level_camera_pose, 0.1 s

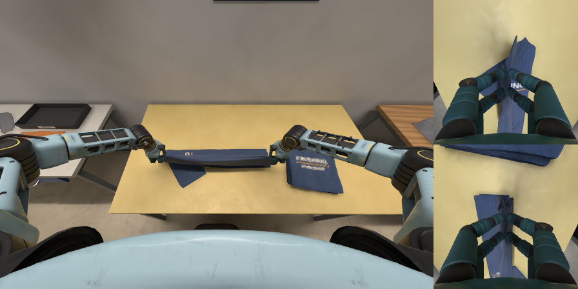R 300 665 351, 0 99 13, 0 13 -99, 2, tips 18 -10 129, 19 9 129, -19 8 129, -19 -10 130. L -292 665 352, 0 99 13, 0 -13 99, 2, tips 19 10 129, 19 -8 128, -19 -8 128, -19 8 129. Base. Head 0 57. Camera 830, 0 84 54, 100 0 0
R575666338500599513500513401002t500500500i500500500m500500500r500500500 L427666338500599513500487599002t500500500i500500500m500500500r500500500 B500500500 E500500

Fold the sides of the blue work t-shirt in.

R575671332500599516500516401000t500525484i500465473m500465472r500537472 L427671333500599516500484599000t500475484i500535473m500535473r500465473 E499500
